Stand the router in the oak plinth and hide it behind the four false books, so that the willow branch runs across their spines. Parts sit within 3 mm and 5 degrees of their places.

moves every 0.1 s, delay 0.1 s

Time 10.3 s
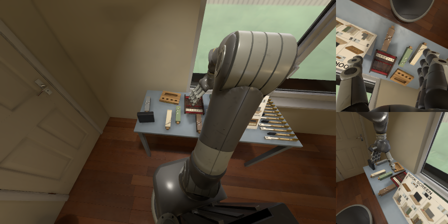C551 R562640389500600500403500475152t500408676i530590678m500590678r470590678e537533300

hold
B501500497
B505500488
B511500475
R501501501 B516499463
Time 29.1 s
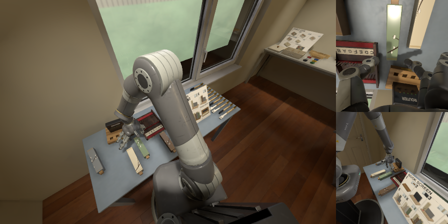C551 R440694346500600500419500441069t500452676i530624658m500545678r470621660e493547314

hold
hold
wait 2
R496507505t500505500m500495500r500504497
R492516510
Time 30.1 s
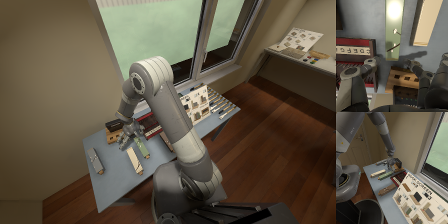C551 R437706350500600499419500442056t500458675i530624657m500537678r470623658e485557323

R500521500i500501499
R500515500
R500508500
hold
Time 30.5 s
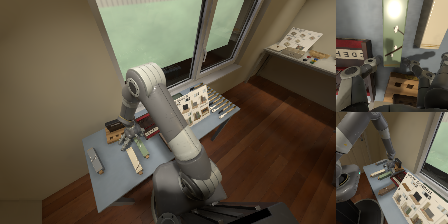C551 R437714351500600500419500442058t500458676i530625657m500539678r470625657e482561325

hold
hold
R500501500t500504500m500496500
Rt500512500m500488500
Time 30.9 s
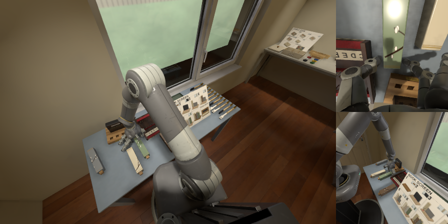C551 R437715351500600500419500442056t500459676i530625657m500539678r470625657e482561325

R500501500t500512500m500488500
Rt500512500m500488500
Rt500501499i500499501m500496498r500499501
R500498500t500506497i500494505m500487495r500494505e497498497
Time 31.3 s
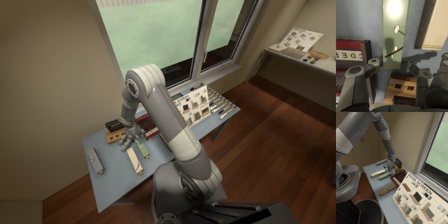C551 R437715351500600500419500442041t500467677i530625657m500531679r470625657e482561325

R501489499t500512495i500493506m500478492r500493506e502493494
R501477498499500499500t500514496i500492506r500492506
R503464497498500498500t500516496i500492506m500477493r500492506
R504455495497500497500i500492506r500492506
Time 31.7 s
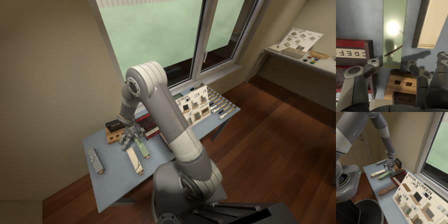C551 R438706350501600499419500442039t500467675i530615664m500530677r470615664e486556321

R506453492495500497500i500492505r500492505
R508456490494500496500i500492505r500492505
R509460488494500495500i500492505r500492505
R510463486494500495500i500492505r500492505
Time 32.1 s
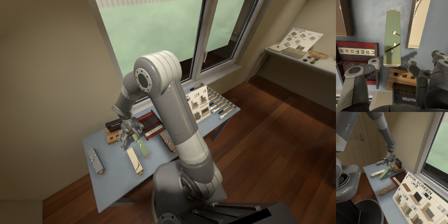C551 R440689346505600493419500442039t500468675i530607670m500530678r470607670e493548316

R511468484495500496500i500492504r500492504
R512473483496500497500i500493503r500493504
R512474484i500495502r500494503
R510473487
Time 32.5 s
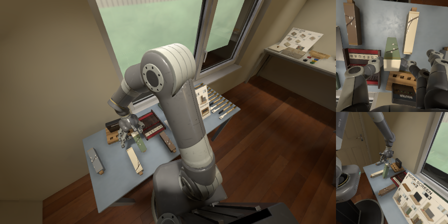C551 R445675339509599487419500441039t500468675i530597675m500530678r470598675e500542309

R506474492
R502478497
R500485500
R500491500
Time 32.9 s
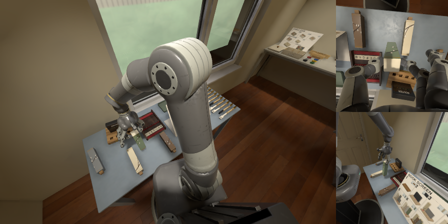C551 R447664336510599487419500441037t500468675i530596675m500529678r470595676e506536301

R500495500
hold
hold
hold
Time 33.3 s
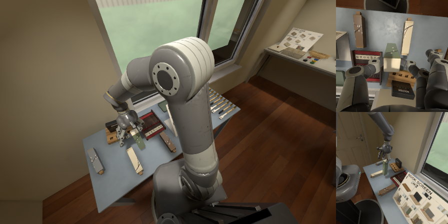C551 R447663336510599487419500441036t500469675i530596675m500528677r470595676e506536301

R501500500
hold
hold
hold
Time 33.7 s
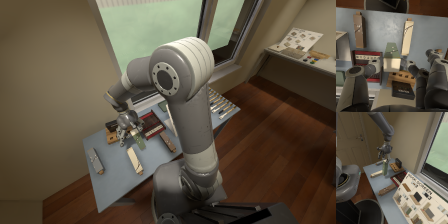C551 R447663336510599486419500441034t500469675i530596675m500527677r470595676e506536301

R494498508500501501500t500517494i500499501m500474490
R486497517501502501500t500518494m500473489
R476497526503504503500t500521493m500470488
R468496531505506504500i500499500
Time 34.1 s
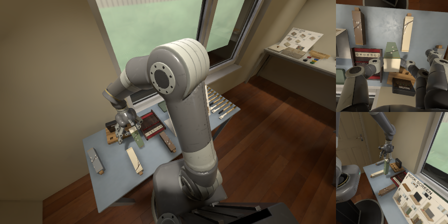C551 R441662343507599488417500444033t500470675i530595676m500526677r470595676e504538304

R463496534507507505500
R461498535507507506500
R465501531507506505500
R472502525506505504500
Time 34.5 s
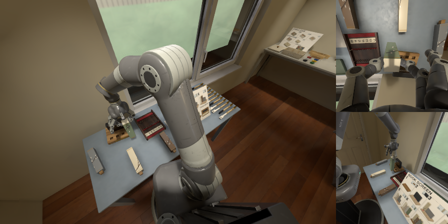C551 R426662358500600497412499453032t500471675i530594676m500526677r470595676e496544311

R479503517505504504500
R486503512504503503500
R492503508
R495502504
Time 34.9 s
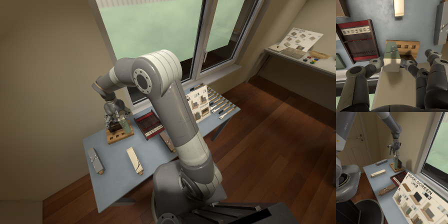C551 R418664364497600502410498457032t500471675i530594676m500526677r470595676e492547314

R498502502
R500503500
R501504500
R500503500
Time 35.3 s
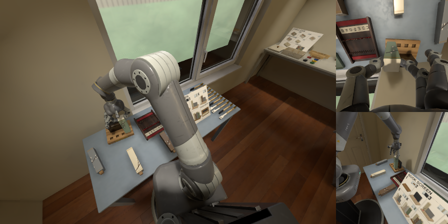C551 R418665364497600502410498457032t500471675i530594676m500526677r470595676e492548315

R500502500
hold
hold
hold
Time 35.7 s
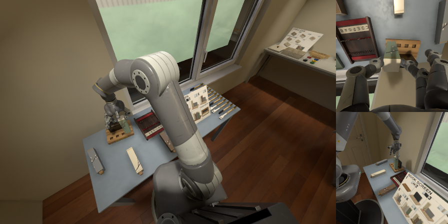C551 R418666364497600502410498457032t500471675i530594676m500526677r470595676e492548315

hold
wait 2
R499500503
R497502506
R497505506
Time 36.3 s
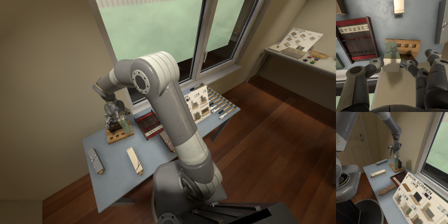C551 R417666365496600502410498457032t500471675i530594676m500526677r470595676e491549316

R499507503
R500507501
R500507500
R500507500
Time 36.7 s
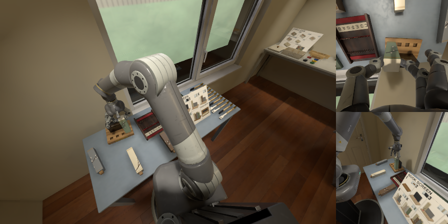C551 R417669367497600502410498457032t500471675i530594676m500526677r470595676e490550317

R501507499
R502506499
R502505499
R501503500
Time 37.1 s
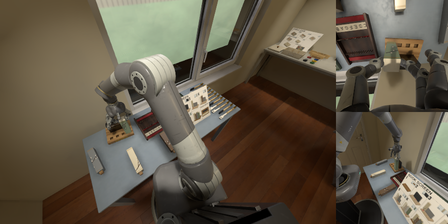C551 R417672366497600502410498457032t500471675i530594676m500526677r470595676e489551318

R501501500
hold
hold
hold
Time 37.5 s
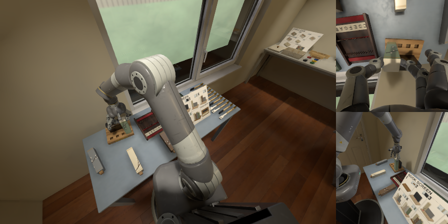C551 R417673366496600502410498457033t500471675i530594676m500527677r470595676e489551318

R500501500t500515495m500476492
R500502500t500505499m500491498
Rt500499500m500499500
R501500500t500498500m500501500
R501491500t500498500m500501500
R501481500t500497499m500502499
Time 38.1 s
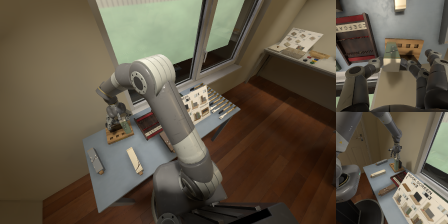C551 R417673366496600502410498457040t500467676i530594676m500531678r470595676e490551318

R505478498t500488500i500514493m500511500r500514492
R513483495500499500500t500484500i500517491m500515500r500517491
R526494491500498499500t500488500i500517490m500512500r500517490e515486487
R539504488499497499500t500494500i500516489m500505500r500516489e519484486
